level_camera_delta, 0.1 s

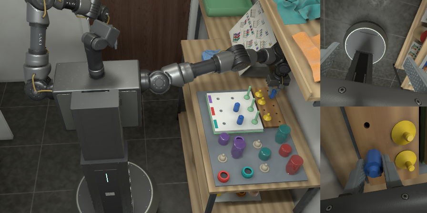R 644 1387 1282, 0 100 0, -100 0 -8, 29. L -261 1172 1384, 0 100 0, 100 0 9, 110. Base. Camera 1458, 2 76 64, 100 -2 0

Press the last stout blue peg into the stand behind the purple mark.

R496455500500500500471 L499500500500500500500 B500500500
